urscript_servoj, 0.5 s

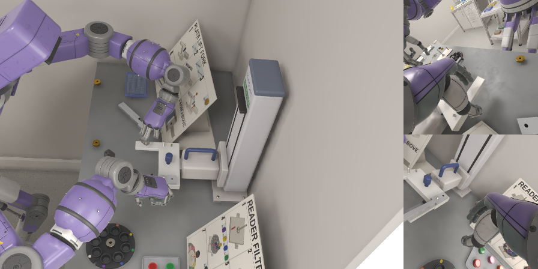R joints 114 56 -75 116 64 -73 46, 539 -164 963, 0 0 -100, 97 26 0, 40, tips 15 19 124, 24 74 125, 6 74 125, -10 40 66. L joints 117 35 -88 69 125 -88 -88, 534 131 907, -2 -1 -100, 51 86 -2, 60, tips 15 -9 125, 23 -84 126, 6 -84 125, -10 -41 65. Torso joints 365. Base. Camera 503 -811 2026, 14 64 -76, 99 -5 14
servoj([1.9868, 0.9824, -1.3114, 2.0308, 1.1237, -1.2781, 0.8043]) # right
rq_move(149) # right
set_thumb([0.015, 0.019, 0.124]) # right
set_index([0.024, 0.074, 0.125]) # right
set_middle([0.006, 0.074, 0.125]) # right
set_ring([-0.010, 0.040, 0.066]) # right
servoj([2.0407, 0.6150, -1.5339, 1.1988, 2.1817, -1.5317, -1.5365]) # left
rq_move(96) # left
set_thumb([0.015, -0.009, 0.125]) # left
set_index([0.023, -0.084, 0.126]) # left
set_middle([0.006, -0.084, 0.125]) # left
set_ring([-0.010, -0.041, 0.065]) # left
set_torso([0.365])
set_base([0.000, 0.000, 0.0000])

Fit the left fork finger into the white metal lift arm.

servoj([1.9903, 0.9824, -1.3095, 2.0320, 1.1259, -1.2818, 0.8041]) # right
servoj([1.9950, 0.6797, -1.5854, 1.0711, 2.1180, -1.7181, -1.9941]) # left
set_thumb([0.016, -0.009, 0.125]) # left
set_ring([-0.010, -0.041, 0.066]) # left
set_torso([0.363])
